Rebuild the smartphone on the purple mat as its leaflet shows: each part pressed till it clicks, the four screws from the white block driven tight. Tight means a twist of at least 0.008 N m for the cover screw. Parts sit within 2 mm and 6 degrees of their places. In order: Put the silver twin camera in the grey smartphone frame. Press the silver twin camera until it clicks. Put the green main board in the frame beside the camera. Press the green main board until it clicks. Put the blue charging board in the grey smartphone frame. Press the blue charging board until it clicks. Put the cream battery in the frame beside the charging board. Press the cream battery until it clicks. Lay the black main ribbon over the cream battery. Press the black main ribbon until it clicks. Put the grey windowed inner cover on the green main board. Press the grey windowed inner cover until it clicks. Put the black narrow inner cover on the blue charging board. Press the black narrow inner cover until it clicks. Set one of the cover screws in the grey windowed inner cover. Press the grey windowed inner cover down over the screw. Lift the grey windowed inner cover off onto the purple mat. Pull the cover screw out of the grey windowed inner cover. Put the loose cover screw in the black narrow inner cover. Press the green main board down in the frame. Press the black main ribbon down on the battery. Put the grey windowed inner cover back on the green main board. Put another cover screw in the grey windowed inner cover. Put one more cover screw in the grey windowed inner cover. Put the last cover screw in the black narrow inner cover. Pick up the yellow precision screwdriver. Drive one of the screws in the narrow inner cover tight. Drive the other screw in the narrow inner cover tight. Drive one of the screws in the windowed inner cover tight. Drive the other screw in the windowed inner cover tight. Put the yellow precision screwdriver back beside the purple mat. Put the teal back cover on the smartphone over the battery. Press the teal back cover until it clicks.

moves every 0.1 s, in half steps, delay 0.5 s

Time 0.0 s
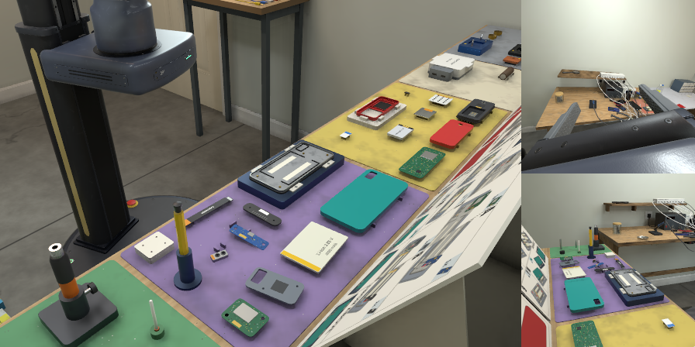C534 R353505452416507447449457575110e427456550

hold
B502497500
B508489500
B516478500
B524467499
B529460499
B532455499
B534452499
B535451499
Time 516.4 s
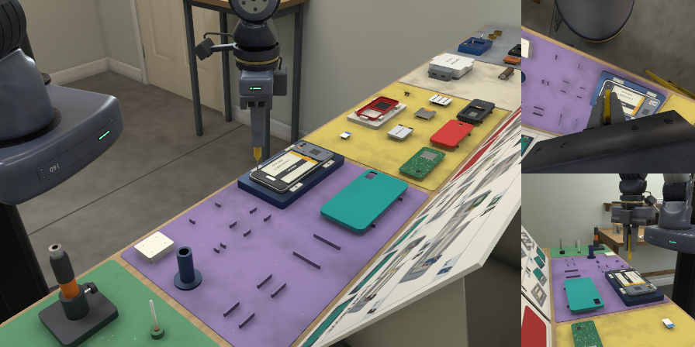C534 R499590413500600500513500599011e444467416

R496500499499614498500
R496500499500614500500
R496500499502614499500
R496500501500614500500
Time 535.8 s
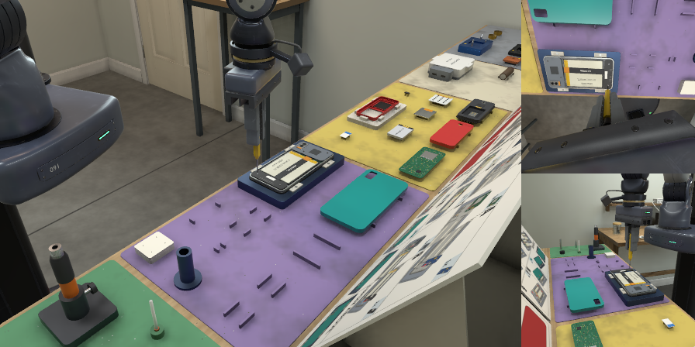C534 R498590413500600500463500407011e443466416

R500502500500598500500
R500502500500616500500
R500502500500616500500
R500502500500616500500
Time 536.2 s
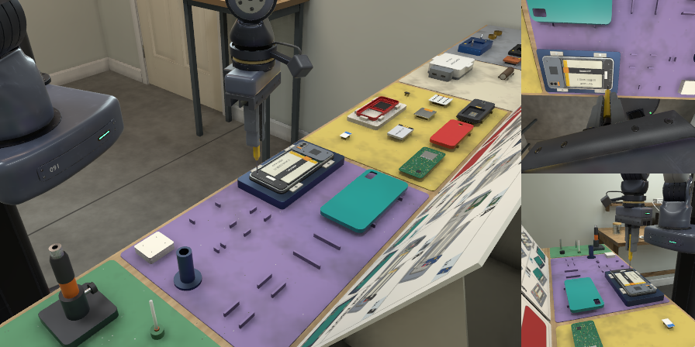C534 R498591413500600500463500407011e444467416

R499502498500616500500
R499502498500614500500
R499502498500616500500
R499502498500616500500
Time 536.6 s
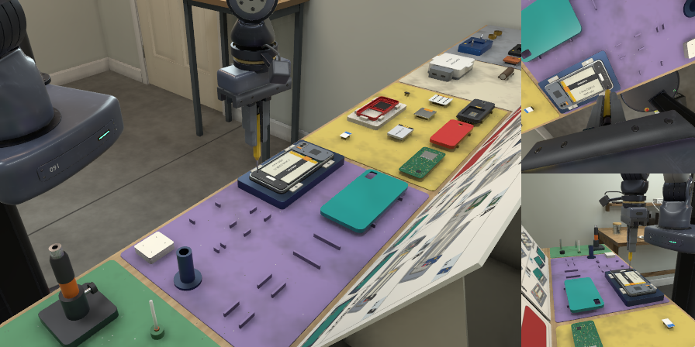C534 R498591414500600500418500442011e444467416

R499502498500616500500
R499502496500618500500
R499502496500618500500
R497502497502616499500
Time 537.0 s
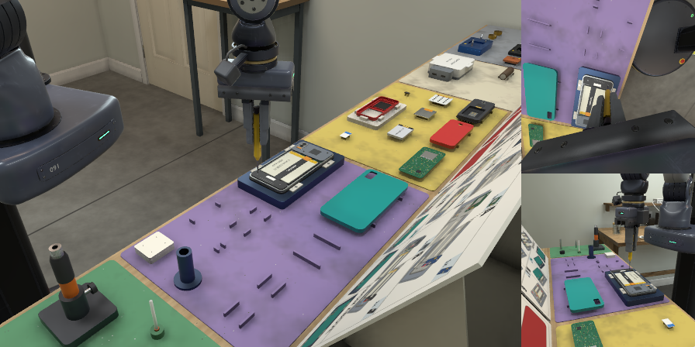C534 R498591414500600500403500526011e444467416

R497502497502614499500
R497502497500616500500
R497502497501616502500
R497502499500616500500
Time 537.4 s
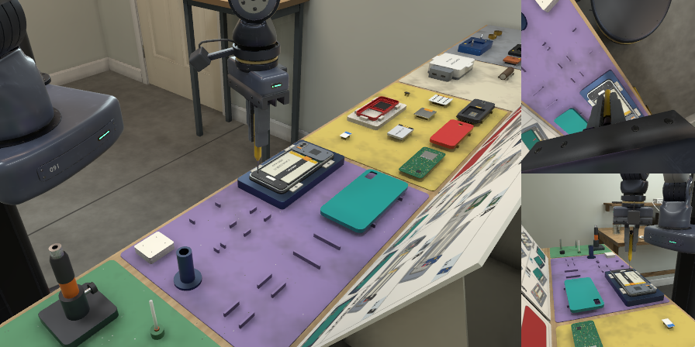C534 R499591413500600499459501591011e444467416

R497502499500616500500
R496502499500616500500
R496502499500614500500
R496502501499612498500
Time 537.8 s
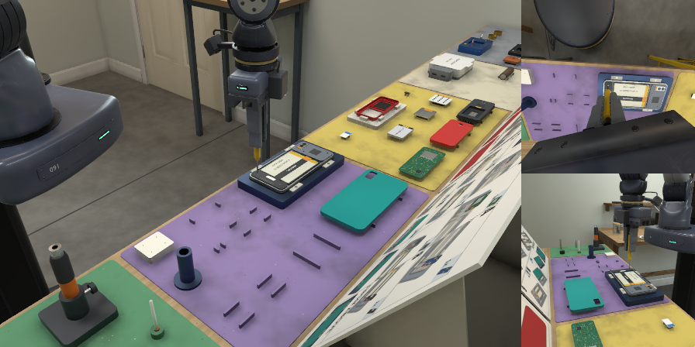C534 R499591413500600500544500590011e444467416

R496502501499614498500
R496502501502614499500
R496502501502614499500
R496502501500616500500
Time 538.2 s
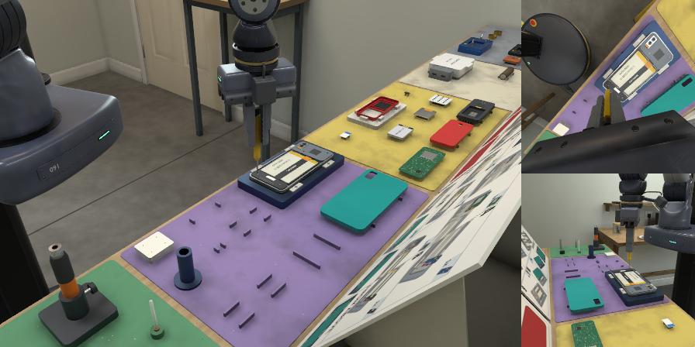C534 R498591412499600500597501522011e444467416

R498502501500606500500
R498502501500566500500
hold
hold
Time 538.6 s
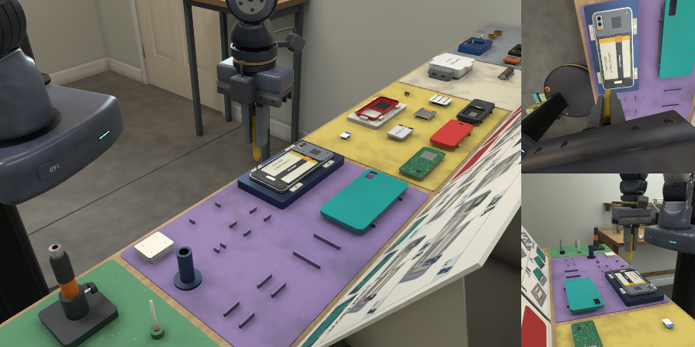C534 R498591413500600500580500440011e444467416

R498502501500500500500
hold
hold
R497498499
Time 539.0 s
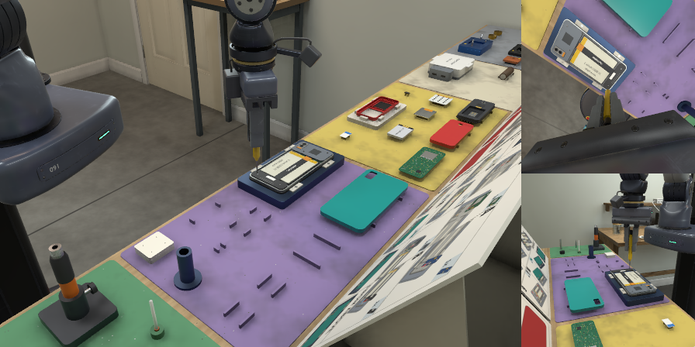C534 R498591413500600500520500402011e444467416

R497496499500490500500
R499496498500450500500
R499496498500408500500
R499498498500390500500
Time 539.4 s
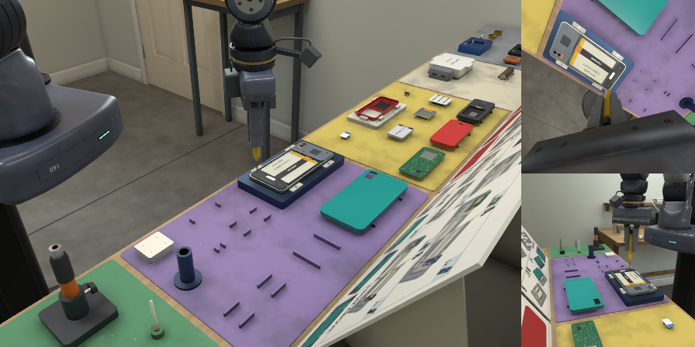C534 R498591413500600500518500402011e444467416

R501498497500386500500
R501498497500384500500
R499500498500384500500
R499500498500386500500
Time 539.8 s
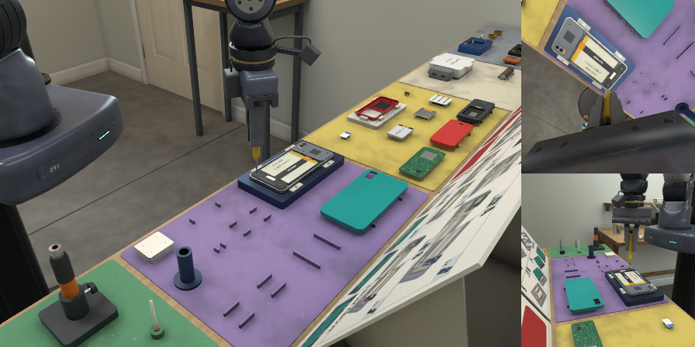C534 R497590413500600500534500406011e444466416

R500498500500384500500
R502498499500384500500
R502498499500384500500
R500500500501384502500
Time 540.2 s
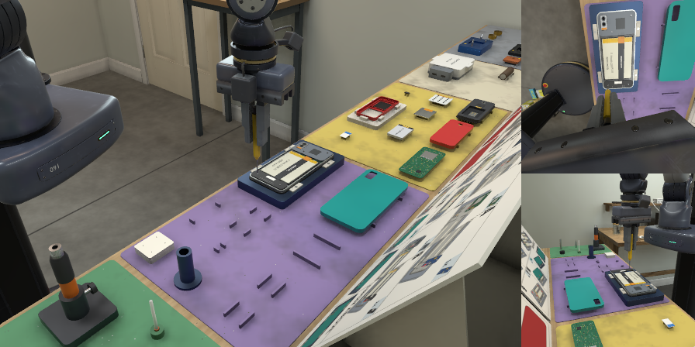C534 R498590413500600500594500465011e444467416

R500500500500386500500
R501498502500386500500
R499498503500392500500
R498500501500432500500
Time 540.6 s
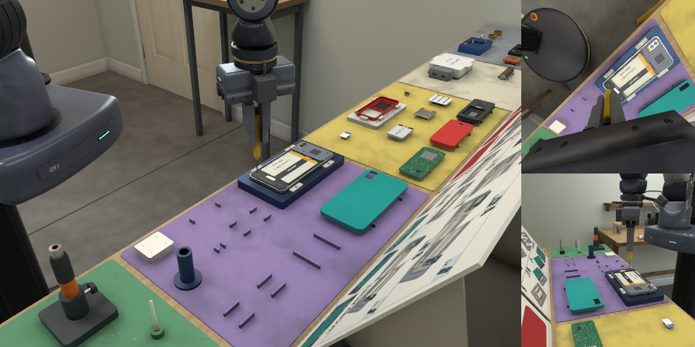C534 R498590413500600500587500549011e444467416

hold
R497498499
R497498499500500500500
hold
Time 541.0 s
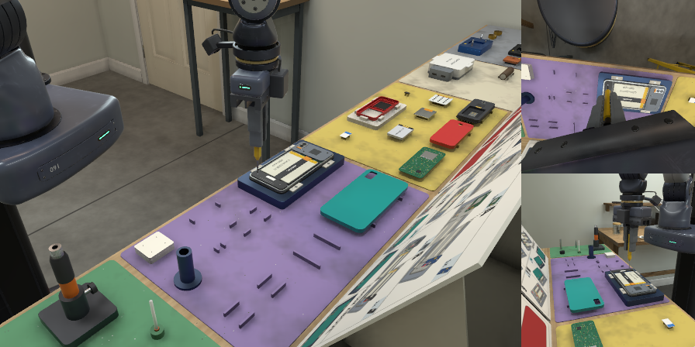C534 R499590413500600500518500598011e444467416

hold
R500502500
hold
R497502499
hold
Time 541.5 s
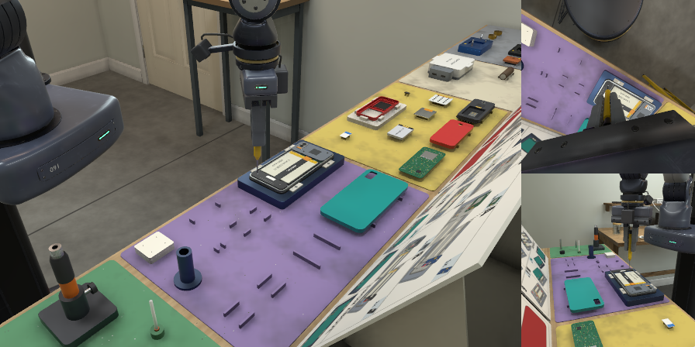C534 R499590413500600500488500599011e444467416

hold
R497502499500548500500
R497502497500596500500
R497502497500614500500
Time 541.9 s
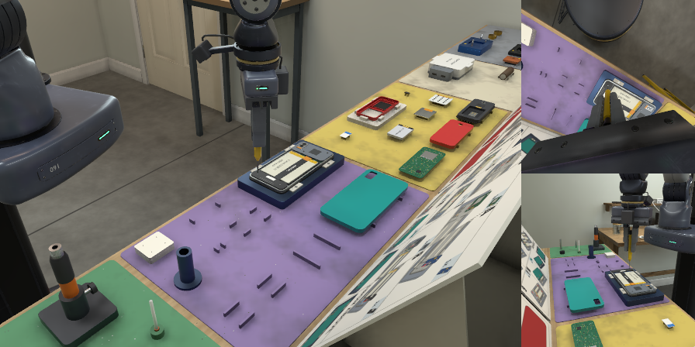C534 R499591413500600500488500599011e445467416

R497502497500616500500
R495502497500618500500
R496502499500616500500
R496502499500614500500
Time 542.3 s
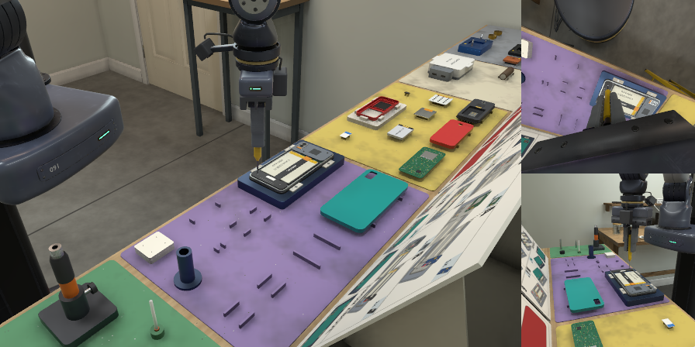C534 R499591413500600500513500599011e445467416

R496502499500614500500
R496502499500616500500
R496502501500614500500
R496502501499616498500
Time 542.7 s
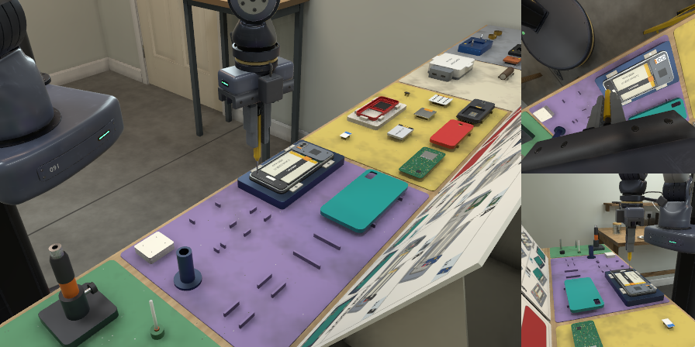C534 R498591412500600500585500553011e444467416

R496502501499616498500
R496502501500616500500
R498502501502608499500
R498502501500566500500
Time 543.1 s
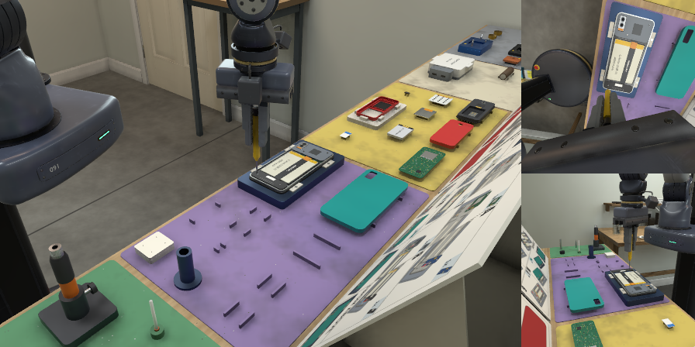C534 R498591412499600500595501469011e444467416

R498502501500524500500
hold
hold
hold
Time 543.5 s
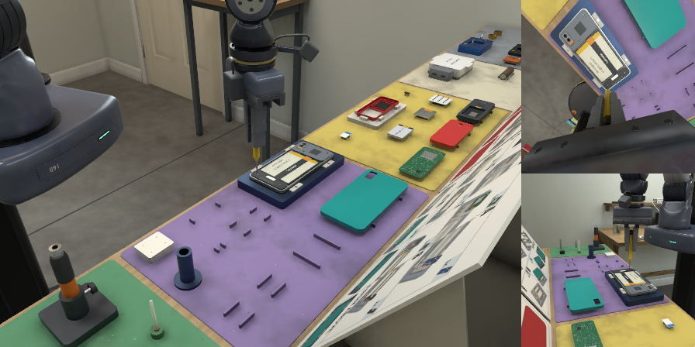C534 R498591413500600500537500407011e444467416

hold
hold
hold
hold
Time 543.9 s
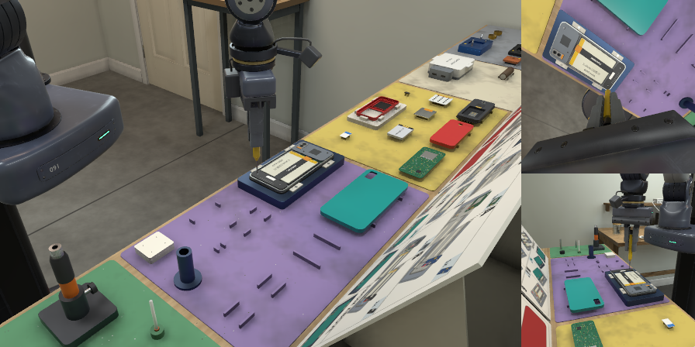C534 R498591413500600500518500402011e444467416

hold
hold
hold
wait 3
R498498501
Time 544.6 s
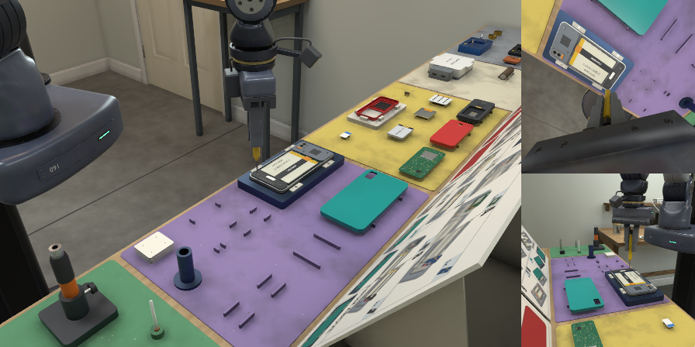C534 R498591413500600500518500402011e444467416

R498492501
hold
hold
hold
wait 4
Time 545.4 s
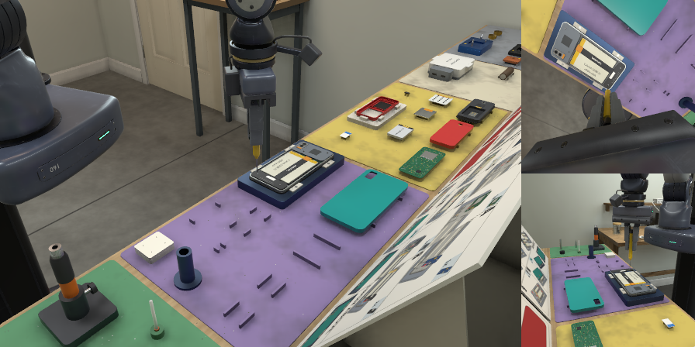C534 R497590413500600500518500402011e443466416

hold
R494490506500490500500
R487482517500476500500
R476472535500456500500
R470464550500438500500
R473462559500424500500
R483466563500416500500
R493470561501412502500
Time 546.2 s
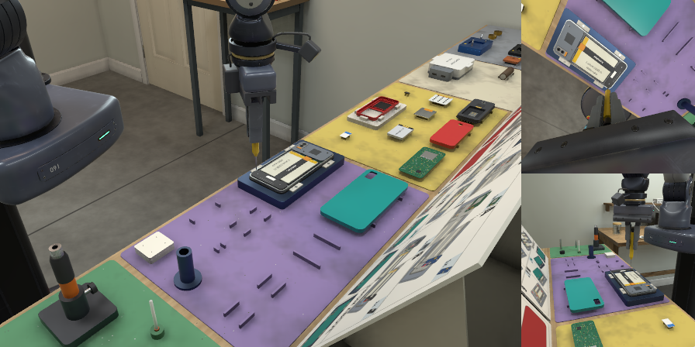C534 R497588414500600500524500403011e443466416

R501476554501412502500
R514484548503412501500
R526490540502414499500
R535498529500414500500
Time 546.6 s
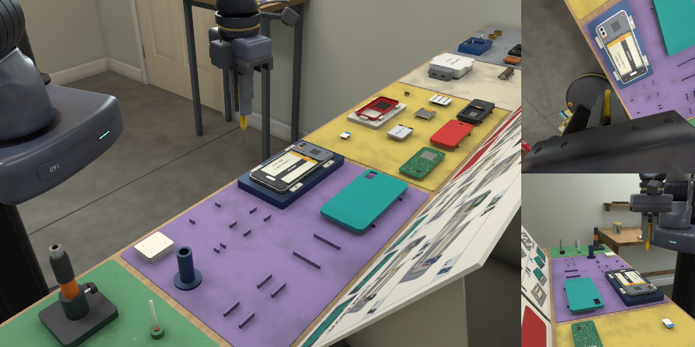C534 R491581426500600499568499427011e434461421

R540504520500412500500
R549512509500412500500
R554518497502412499500
R558526483502412499500
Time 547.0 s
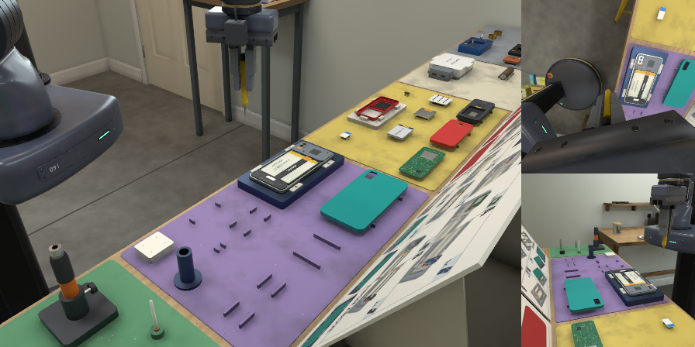C534 R493577438500600500599500486011e432460426

R556530473500414500500
R554534465500422500500
R548534461499430498500
R532526468499450498500
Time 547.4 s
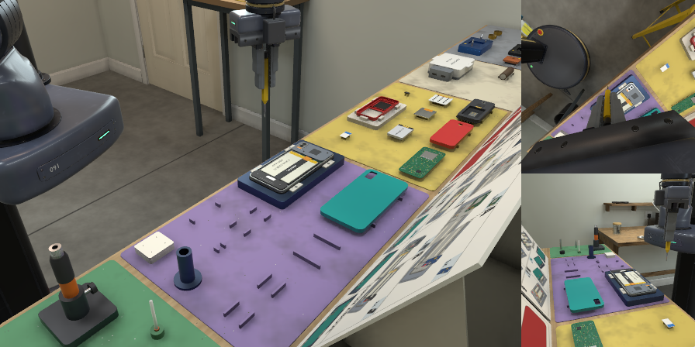C534 R503578442500600500586500551011e439464429

R518516479500470500500
R507508489500486500500
hold
hold
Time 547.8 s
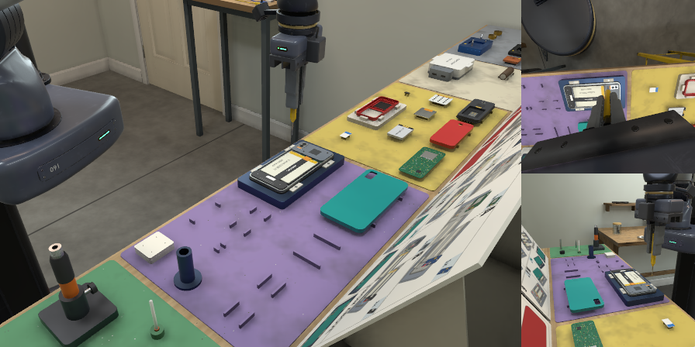C534 R516586436499600500540500592011e451472427

hold
hold
hold
hold
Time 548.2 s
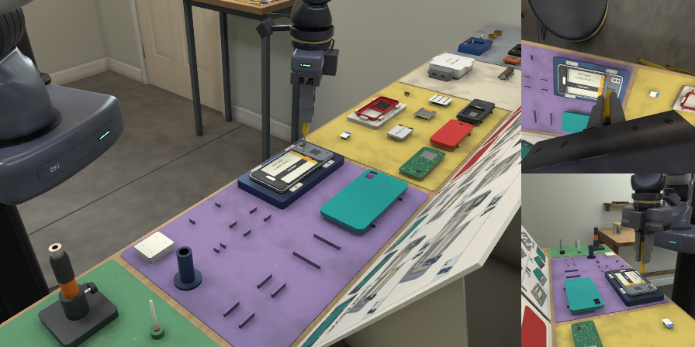C534 R520589432499600500521500598011e456476425

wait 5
R498498501500456500500
R498498501500412500500
R498498501500400500500
R498498501500400500500
R498498501500398500500
R496498501500396500500
R496498501500396500500
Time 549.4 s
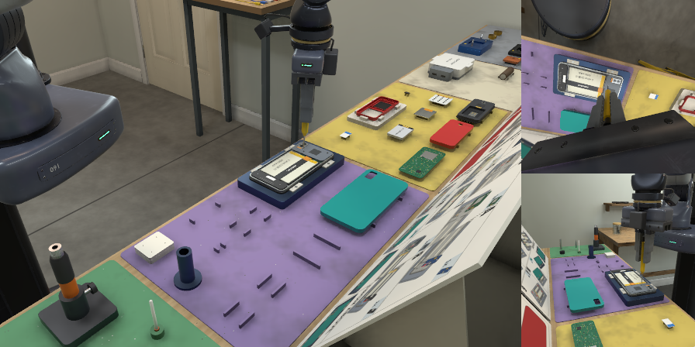C534 R520589432499600500508500600011e456476425

R496498501500398500500
R496498499500398500500
R496498499500398500500
R497498499502398499500
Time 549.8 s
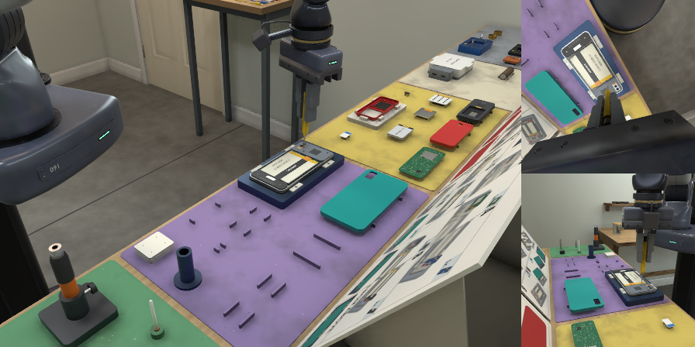C534 R520589432500600500436500577011e456476425

R497498499502398499500
R495498497500398500500
R495498497500398500500
R497498497500396500500
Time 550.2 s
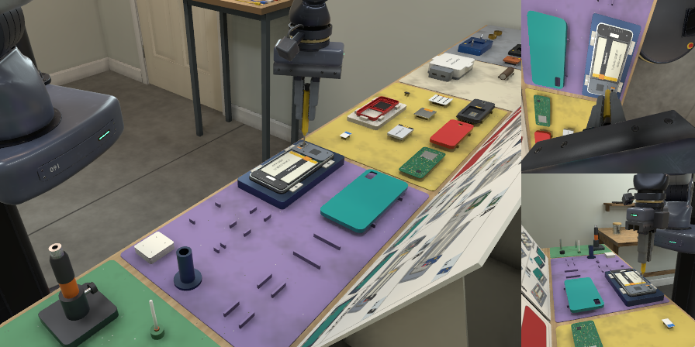C534 R519589433500600500400500509011e455476426

R497498497500404500500
R497498499500440500500
hold
hold
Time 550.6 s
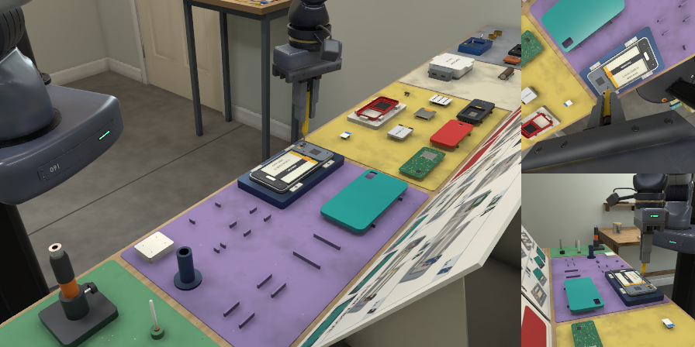C534 R519589433500600500423500436011e455475425

hold
hold
hold
hold
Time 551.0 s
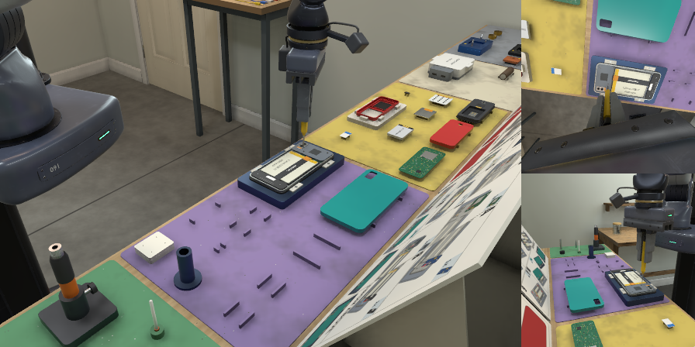C534 R519589433500600500478500402011e455475425

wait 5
R497502497
R499504496
hold
R497500499499498498500
hold
hold
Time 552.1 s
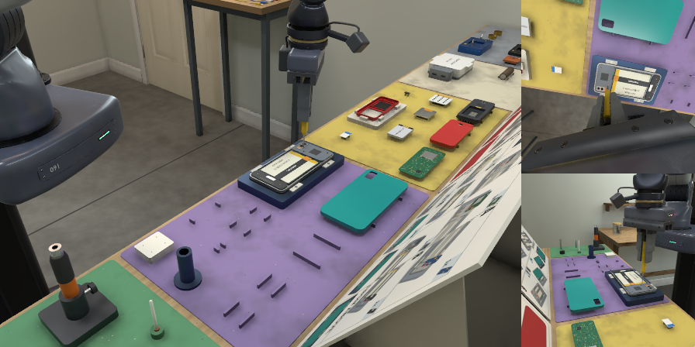C534 R519589433500600500478500402011e455475425

R497500499
R497502499
hold
hold
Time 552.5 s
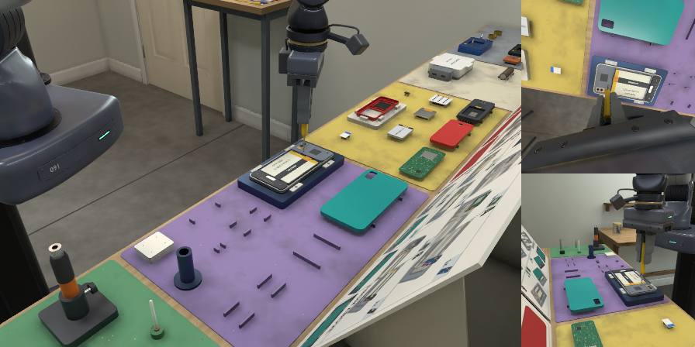C534 R519590432500600500479500402011e455476425

R500500500502550499500
R500500500502598499500
R500500500500614500500
R500500500500616500500
